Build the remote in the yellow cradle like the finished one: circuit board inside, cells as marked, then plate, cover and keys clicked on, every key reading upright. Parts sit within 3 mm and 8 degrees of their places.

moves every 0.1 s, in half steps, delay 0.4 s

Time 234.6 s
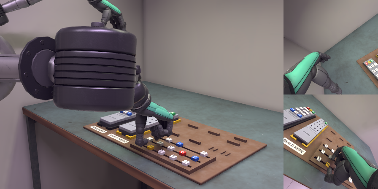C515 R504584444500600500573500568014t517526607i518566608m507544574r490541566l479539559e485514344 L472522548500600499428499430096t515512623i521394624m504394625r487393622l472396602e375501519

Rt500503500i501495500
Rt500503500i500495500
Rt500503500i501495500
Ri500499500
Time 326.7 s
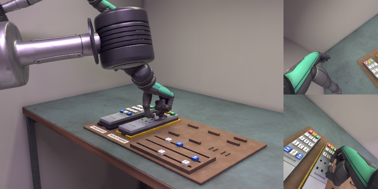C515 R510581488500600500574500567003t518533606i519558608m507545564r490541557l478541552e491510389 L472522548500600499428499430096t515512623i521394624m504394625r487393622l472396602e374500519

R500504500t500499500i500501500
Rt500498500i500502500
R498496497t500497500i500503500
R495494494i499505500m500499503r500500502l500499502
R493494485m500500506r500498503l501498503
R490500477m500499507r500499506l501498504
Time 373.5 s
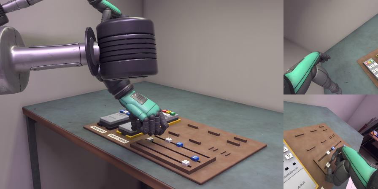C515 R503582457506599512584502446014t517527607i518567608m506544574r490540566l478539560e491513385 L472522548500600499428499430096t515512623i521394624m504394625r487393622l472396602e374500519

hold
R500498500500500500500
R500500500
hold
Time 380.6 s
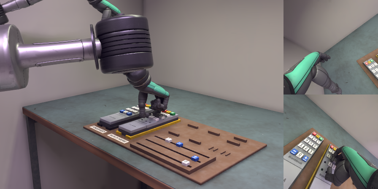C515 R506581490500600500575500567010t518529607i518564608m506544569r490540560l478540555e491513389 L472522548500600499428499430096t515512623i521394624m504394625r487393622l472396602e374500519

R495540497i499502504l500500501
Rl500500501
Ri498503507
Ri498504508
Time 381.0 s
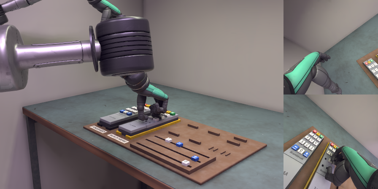C515 R506583489501600502575498566008t518530606i519562604m506544573r490540565l479539558e491513389 L472522548500600499428499430096t515512623i521394624m504394625r487393622l472396602e375500519

R493532495t499496500i497509509m500500501
R493512495i497511509l500500501
R497492492t500497500i497512509
R507486477i497512508
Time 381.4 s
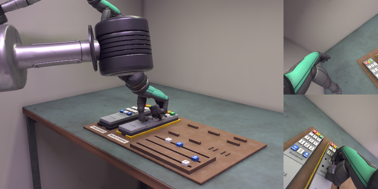C515 R506583489502600503575497566007t518530606i519561603m506544573r490540566l479539559e491513389 L472522548500600499428499430096t515512623i521394624m504394625r487393622l472396602e375501519

R520486454
R530492422i499506502e506490424
R539496398i500500499e503496403
R543498390i501495496e497502393
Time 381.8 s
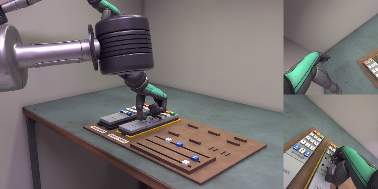C515 R506581487501600501574499567015t517527606i516570611m506544574r490540566l478539560e491512387 L472522548500600499429499430096t515512623i521394624m504394625r487393622l472396602e374501519

R541502394500502500500i502493495e489506396
R531510414i501494496
R521516440
R511514469
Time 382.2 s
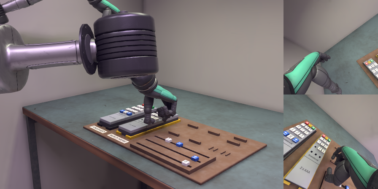C515 R513580468500600500575500567017t518527606i516573612m506544574r490540566l478539560e492512368 L472522548500600499428499430096t515512623i521394624m504394625r487393622l472396602e374500519

hold
hold
hold
R498510504i501497500
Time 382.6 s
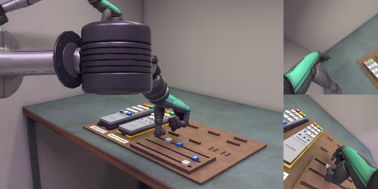C515 R518582455500600501575499566014t518527606i517568608m506544574r490540566l478539560e489514355 L472522548500600499428499430096t515512623i521394624m504394625r487393622l472396602e374500519

R498520507500498500500t500502500i501495500
R498522507i501495500
R500516503t500504500i500495500
Ri500495500
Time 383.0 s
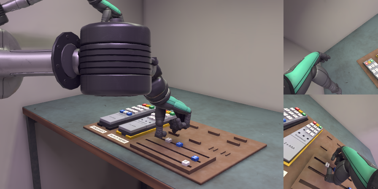C515 R518583455500600500575500566014t518527606i517567608m506544574r490540566l478539560e489514356 L472522548500600499428499430096t515512623i521394624m504394625r487393622l472396602e374500519

Rt500503500i500495500
Rt500503500i501495500
Rt500503500i501495500
Rt500503500i500499500
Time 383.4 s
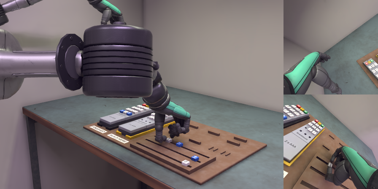C515 R517587456500600500574500567007t518530607i518561608m507544574r490540566l478539560e490515357 L472522548500600499428499430096t515512623i521394624m504394625r487393622l472396602e374500519

Rt500500499i500498499
R499498498t500502498i500496497m500500498r500501499l501501499
R500488500i501495497m500500497r500500497l501500497
R498474501t501504498i501495497m500500497
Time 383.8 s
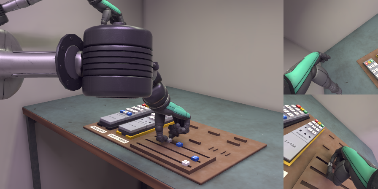C515 R517586456500600500574500567003t517533607i519557609m507544574r490540566l478539560e490515357 L472522548500600499428499430096t515512623i521394624m504394625r487393622l472396602e374500519

R495462509m500500497r500500497l500500497
R490458523m500500497r500500497l500500497
R481466556m500500497r500500497
R470482585m500500497r500500497l501501498e513482584
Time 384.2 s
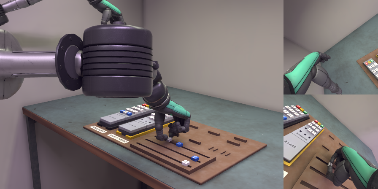C515 R517584456500600500575500567003t518533607i518557608m507544572r490540564l479539557e490514357 L472522548500600499428499430096t515512623i521394624m504394625r487393622l472396602e374500519

R464494603e510482599
R463498605t499503498m500500497r500501498l500501498e503490607
R463498605500500500500e496498608
R463502598e490502600
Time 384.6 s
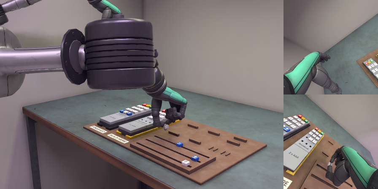C515 R514578466500600500575500567003t518533607i518557608m507544568r490540560l479539554e491512366 L472522548500600499428499430096t515512623i521394624m504394625r487393622l472396602e374500519

R471508579m500501499r499501499l500501499e486504580
R481514553
R490512526
hold
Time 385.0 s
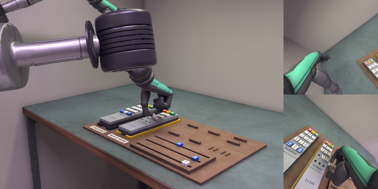C515 R507578488500600499575500567003t518533607i518557608m507544565r491541558l479540553e491510388 L472522548500600499428499430096t515512623i521394624m504394625r487393622l472396602e375501519

hold
hold
R502498499510500510500
R503498498521500519500
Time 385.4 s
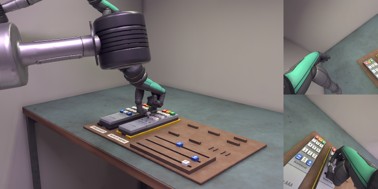C515 R504580495500600500575500567003t518533607i518557608m507545565r490541558l478541552e489512395 L472522548500600499428499430096t515512623i521394624m504394625r487393622l472396602e374500519

R506500495526500523500
R503500495525500521500
R502500496516500513500
hold
